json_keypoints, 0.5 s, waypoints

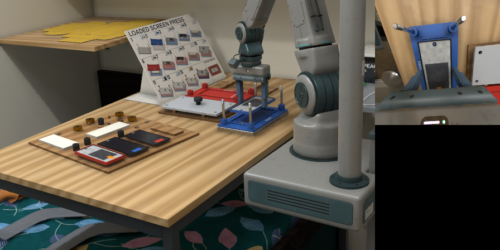R 379 -191 909, -1 0 -100, 100 0 -1, 76. Base. Camera -539 1342 1461, 58 -75 -33, -80 -59 -7
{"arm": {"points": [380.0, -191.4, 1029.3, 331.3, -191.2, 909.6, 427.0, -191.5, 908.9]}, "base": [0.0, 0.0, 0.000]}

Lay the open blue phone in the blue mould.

{"arm": {"points": [379.0, -190.5, 1017.3, 335.4, -190.9, 897.6, 420.8, -191.1, 896.9]}, "base": [0.1, 0.0, 0.000]}
